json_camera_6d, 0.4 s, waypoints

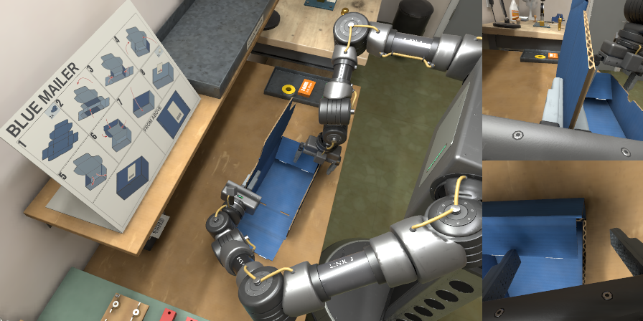R 247 15 1258, -16 52 84, 94 35 -4, 110. L 44 42 1121, 47 -71 53, 88 45 -17, 2. Base. Camera 1073, 0 -59 -80
{"right": {"position": [0.247, 0.015, 1.258], "rotation": [0.313, -0.782, 0.539, 0.936, 0.349, -0.039], "gripper": 0.110}, "left": {"position": [0.044, 0.042, 1.121], "rotation": [0.111, -0.544, -0.832, 0.878, 0.446, -0.175], "gripper": 0.002}, "base": [0.000, 0.000, 0.000]}

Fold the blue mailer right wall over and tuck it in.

{"right": {"position": [0.251, -0.001, 1.274], "rotation": [0.009, -0.866, 0.499, 0.978, 0.112, 0.176], "gripper": 0.110}, "left": {"position": [0.043, 0.043, 1.122], "rotation": [0.110, -0.540, -0.835, 0.875, 0.451, -0.176], "gripper": 0.000}, "base": [0.000, 0.000, 0.000]}
